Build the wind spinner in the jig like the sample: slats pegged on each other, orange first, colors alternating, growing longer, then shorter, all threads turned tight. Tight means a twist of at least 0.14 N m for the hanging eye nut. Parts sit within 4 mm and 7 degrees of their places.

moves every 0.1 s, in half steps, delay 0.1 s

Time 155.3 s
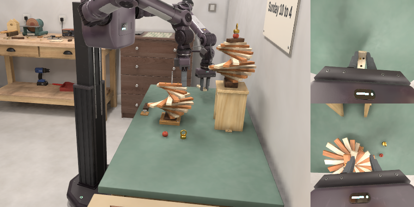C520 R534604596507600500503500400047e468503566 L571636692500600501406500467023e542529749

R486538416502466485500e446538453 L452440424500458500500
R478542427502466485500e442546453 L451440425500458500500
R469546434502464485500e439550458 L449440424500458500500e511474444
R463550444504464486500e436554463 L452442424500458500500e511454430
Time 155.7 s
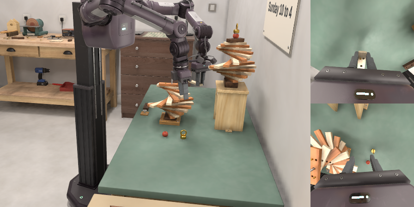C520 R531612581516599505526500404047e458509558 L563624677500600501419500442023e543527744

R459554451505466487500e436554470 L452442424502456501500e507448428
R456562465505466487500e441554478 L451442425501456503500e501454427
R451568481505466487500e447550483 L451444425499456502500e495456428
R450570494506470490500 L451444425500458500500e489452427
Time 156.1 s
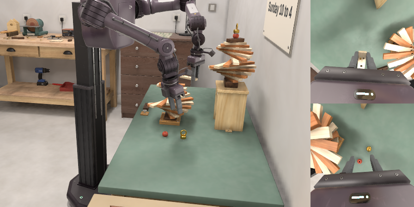C520 R521627571523596515554500416047e440523549 L551610657499600501446500416023e544514726

R454568503505476491500 L451444425500458500500e483450425
R463556508504484493500e480536498 L451444425499456502500e477452424
R474538508503490495500e487530499 L453444426499456502500e475462428
R487520506 L454446425500456500500e470466427
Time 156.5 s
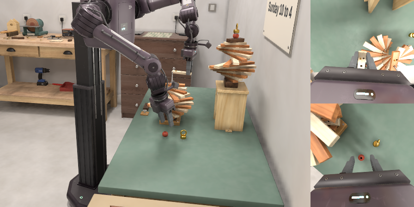C520 R513640571526594522565500424047e434530548 L541598640498600501475500403023e540503710

L454448425500456500500e464468426
L458456429498458499500e459468430
L462468439499462497500e463480437
L471484451499470497500e473498447
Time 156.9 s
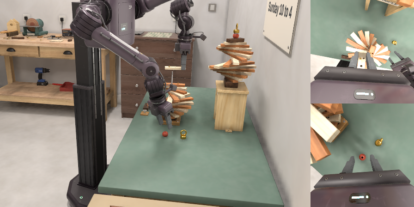C520 R512641571526594522565500424047e434530548 L532588623499600501507501400023e532497695

L481500466498480499500
L490504485500490500500
L497502498
hold
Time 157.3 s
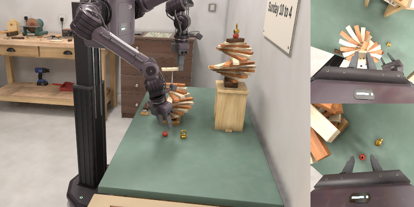C520 R513641571526594522565500424047e434530548 L529589618500600501517501401023e530498690

hold
hold
hold
hold
R500498504 L501500505
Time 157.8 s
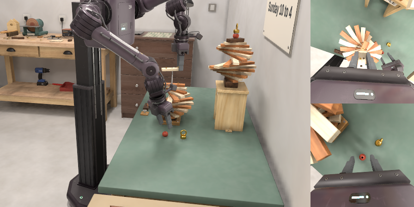C520 R512641571526594522565500424047e434530548 L529589618500600501516501401023e530498690

hold
R500498504 L499498506
hold
hold
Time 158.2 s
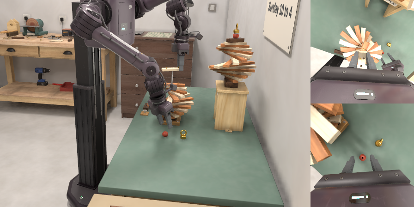C520 R513641572526594522565500424047e434530548 L529589619500600501516501401023e530498690

L498502503
L500504504
L500508504
L500514504
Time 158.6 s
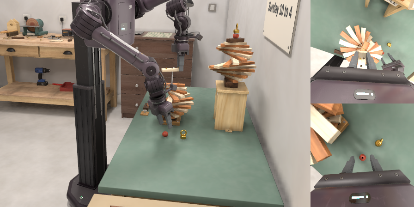C520 R513641572526594522565500424047e434530548 L529590619500600501516501401023e530498690

L498530503
L498546503
L498548503
L498540503
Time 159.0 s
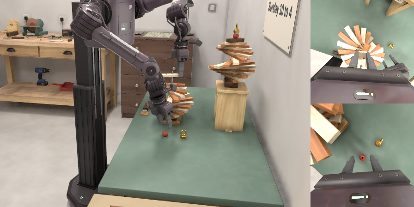C520 R513641572526594522565500424047e434530548 L529599619500600501516501401023e531503689

L498528503
L498516503
L498510503
L500510504498500499521
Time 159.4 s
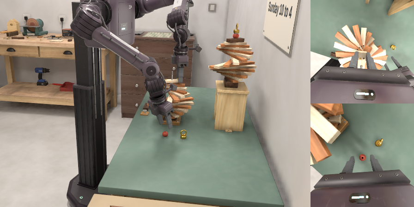C520 R513641572526594522565500424047e434530548 L529603619500600501516501401023e532506688

L500508504
L498504503
hold
hold
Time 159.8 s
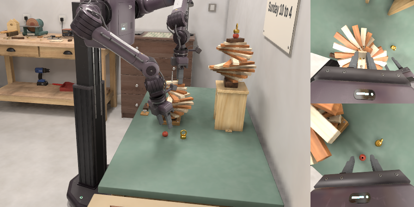C520 R513641572526594522565500424047e434530548 L529605619500600500516500401030e532507688

hold
hold
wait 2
L499480506500498500500
L498462515500492500500
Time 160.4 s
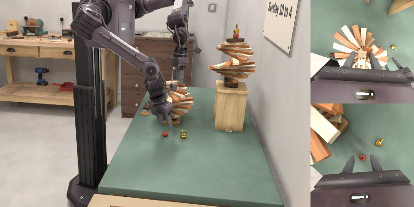C520 R513641572526594522565500424047e434530548 L529605619500600500516500401044e532507688

L492462542500480500500
L484474567501466498504e521484551
L474498584501454498500e526498559
L461518591501448498500
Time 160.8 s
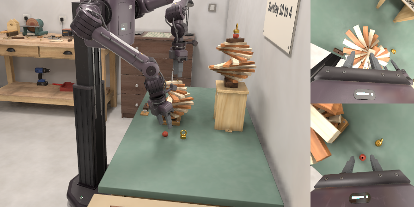C520 R513641572526594522565500424047e434530548 L526599631501600501540500408044e537503700

L451532589501444498500e521514547
L446538582501442498500e513508533
L441548574503440499500e513520521
L439556566503440499500
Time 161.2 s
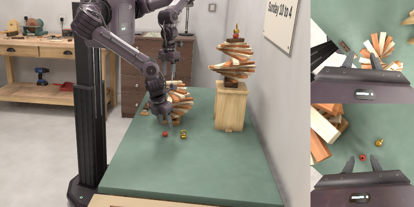C520 R513641572526594522565500424047e434530548 L514607649502600502575500434048e541507709

L437566549500444500500
L437574528499450502500
L437580510499456502500
L439582497497464501500
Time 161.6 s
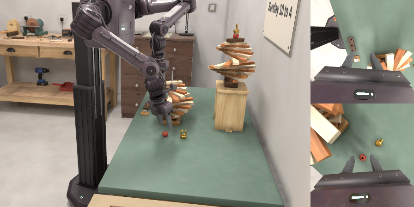C520 R513641572526594522565500424047e434530548 L500624656501600502595500468048e542521704

L448578491497472501500
L457570491497480501500
L466554494497486501500
L476538498497492501500
